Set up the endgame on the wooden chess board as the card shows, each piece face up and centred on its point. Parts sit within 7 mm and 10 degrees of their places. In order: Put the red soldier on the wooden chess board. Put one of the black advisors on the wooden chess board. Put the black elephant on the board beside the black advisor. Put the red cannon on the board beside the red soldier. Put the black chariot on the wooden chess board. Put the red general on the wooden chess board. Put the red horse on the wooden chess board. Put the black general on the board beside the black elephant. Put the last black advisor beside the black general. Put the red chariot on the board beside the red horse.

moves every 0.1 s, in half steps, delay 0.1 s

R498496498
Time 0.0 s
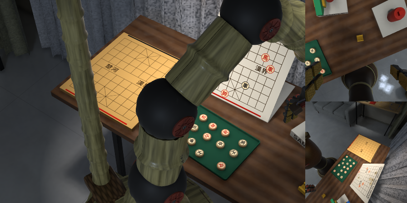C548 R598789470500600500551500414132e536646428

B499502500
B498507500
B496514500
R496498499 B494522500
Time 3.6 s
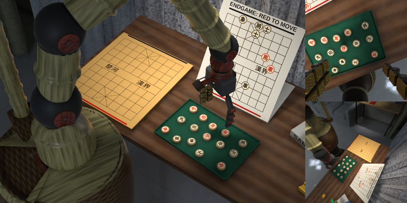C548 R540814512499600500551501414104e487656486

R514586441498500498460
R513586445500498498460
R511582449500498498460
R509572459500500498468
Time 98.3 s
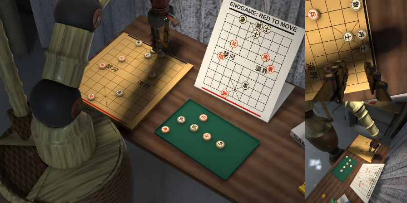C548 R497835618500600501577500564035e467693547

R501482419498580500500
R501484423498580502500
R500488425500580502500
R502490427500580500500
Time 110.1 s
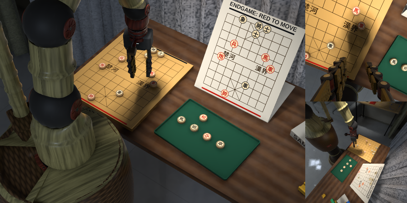C548 R478816566500600500598500482040e455657515

hold
hold
hold
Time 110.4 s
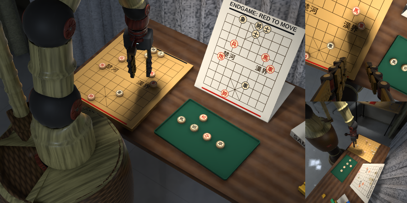C548 R478816566500600500598500482040e455657515

hold
hold
hold
hold
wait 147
done
